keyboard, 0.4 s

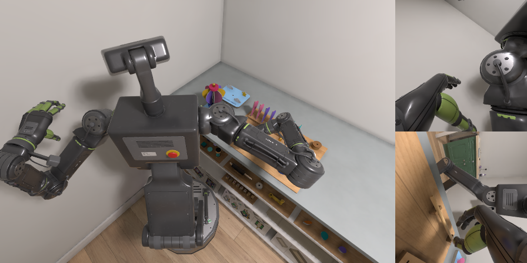R 191 820 584, -51 70 50, -70 1 -72, 23, tips 15 28 124, 24 65 125, 6 66 125, -10 40 66, -21 39 59. L -503 506 451, -14 71 69, -18 66 -73, 96, tips 15 12 123, 21 -106 124, 4 -106 125, -13 -107 122, -28 -104 102. Base. Camera 879, -3 79 62, 100 4 0

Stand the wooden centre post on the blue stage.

R> d9 f21 s4 e1 x1
